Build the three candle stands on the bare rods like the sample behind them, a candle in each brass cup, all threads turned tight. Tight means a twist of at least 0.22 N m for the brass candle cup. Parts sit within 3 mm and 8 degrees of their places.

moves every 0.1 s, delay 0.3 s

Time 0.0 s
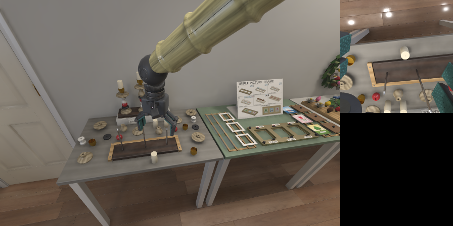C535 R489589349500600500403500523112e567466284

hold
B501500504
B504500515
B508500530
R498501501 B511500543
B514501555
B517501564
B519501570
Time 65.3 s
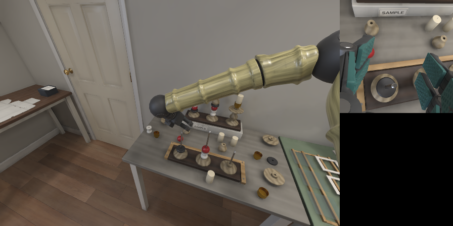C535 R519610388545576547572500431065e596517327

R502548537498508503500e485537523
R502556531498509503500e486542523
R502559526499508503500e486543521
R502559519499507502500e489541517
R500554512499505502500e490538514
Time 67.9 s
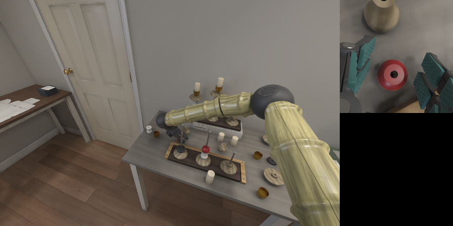C535 R521664415549582530553499415057e582557345

R500486499500500500490
R500471498501500500490e507483495
R501455493501498500500e513473491
R502446488500496500500e517464487
R503442482499491500500e522458482
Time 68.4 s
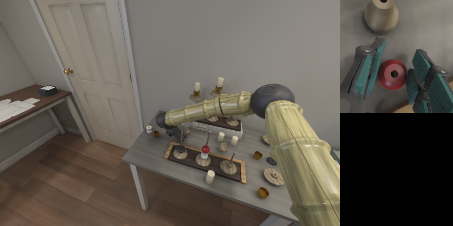C535 R521660414549582530553500415039e584552344

R503444476499485500500e528457478
R504447471499483500500e533459474
R505449467500484500500e532462472
R505456464500489500500e527468474
R505464465499495499500e521473478
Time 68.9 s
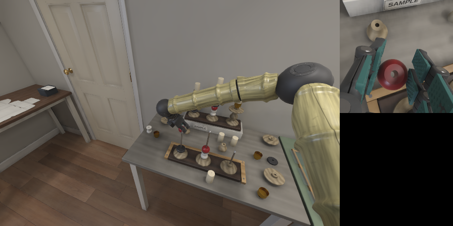C535 R522632405542582539567500426039e597531333

R504475473e512481485
R503485481499500500500e509488489
R501494490
hold
hold
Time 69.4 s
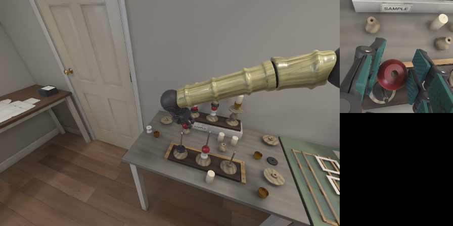C535 R525612389537582544577500436039e607519323

hold
R491501494
R483502488
R483504490
R490506494e492505506
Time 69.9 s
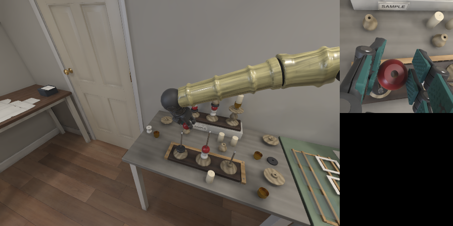C535 R525611387537582544576500436039e607518323

R497508498
R500511499
R499520500
R499532500e495517511
R500544500e495526515
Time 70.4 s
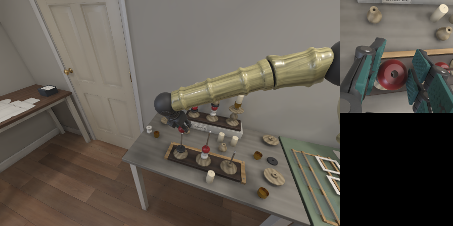C535 R519614383537582544576500435039e602519325

R500551500e494529516
R500548500e493527515
R499540500e494523512
R500526499e496516508
R500516499e499509504
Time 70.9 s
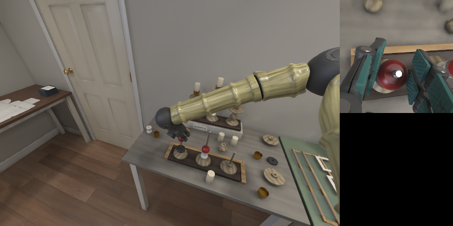C535 R519633383537582544576500435039e600528331

Re499504502
R499501500500500500521
hold
R500500500
hold
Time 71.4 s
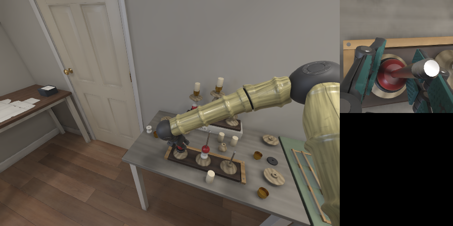C535 R519646383537582544576500435039e598537335

hold
hold
R500484500500501500500
R501467500500502500500e504481491
R502450499500504500500e507474486
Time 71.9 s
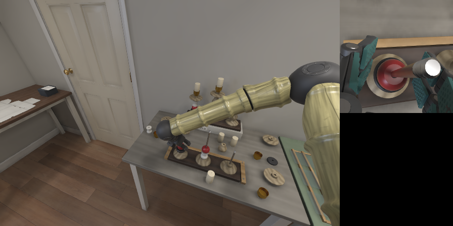C535 R519646383537582544576500435060e598537335

R504442499500506500500e507469483
R506436500500508500500e506467481
R508435499500509499500e507466479
R513436499500509499500e511468477
R519438498500509500500e513471476
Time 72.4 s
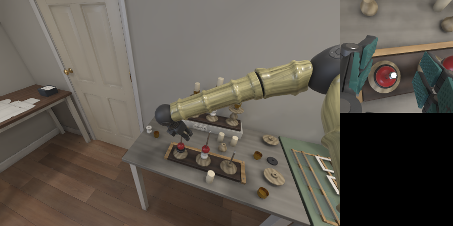C535 R520620383540582541571501429060e601522327

R529443498500510500500e519475474
R538450497500510499504e525479472
R550465496499510499500e532487471
R559482495500511500507e538496472
R564500495500511500500e541505475
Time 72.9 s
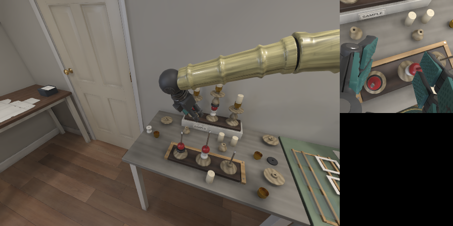C535 R533588382547582533557500418061e611507314

R564512495500510499503e539511478
R560521495500510499500e536515481
R558527495500510499504e534518483
R557531495500510499500e532520484
R556534495500510500500e530521485
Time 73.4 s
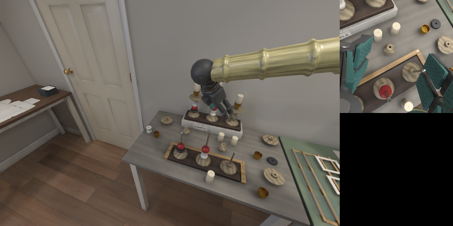C535 R563587379552582525543500410071e628508302

R554536495500509500500e529522485
R552536495500508499500e527522485
R551537495500507499500e526524485
R551539495500507500500e525524485
R551540495500505500500e524524484
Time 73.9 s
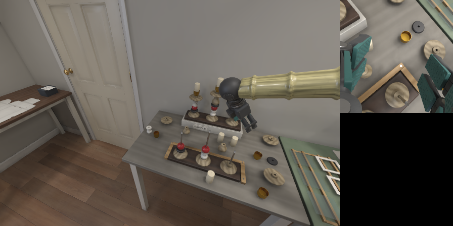C535 R593605377555582515526500403075e646519293

R550541495500503500500e523525483
R549541495e521525483
R548542496e520525483
R547542496e518525484
R546543496e516523485
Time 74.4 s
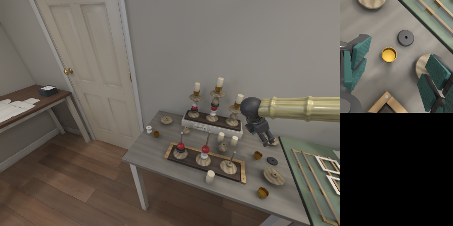C535 R621627374556582509516500401075e659533285

R543542496e514522487
R537538497e511521491
R525530498e507517495
R514521499e503511499
R504509500e501505500
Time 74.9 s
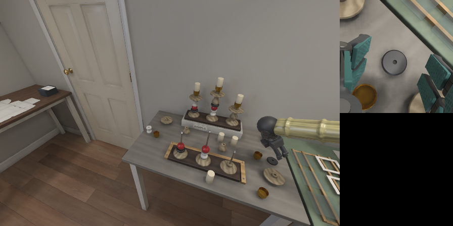C535 R648652372556582509516500401075e670548276

R500502500
hold
hold
hold
hold
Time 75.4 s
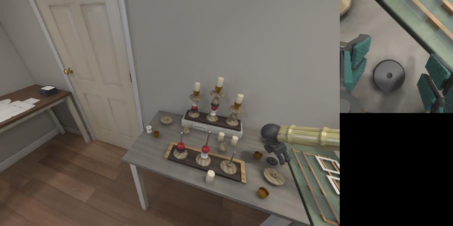C535 R652658371556582509517500401075e671551275

R499499501
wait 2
R499499500
hold
R499501500
R499511500
R499519500
R499519500e500510505
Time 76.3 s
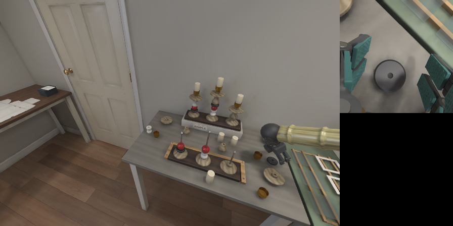C535 R652657372556582510517500401075e670551276

R500513500
R500506499
R499501499
hold
hold
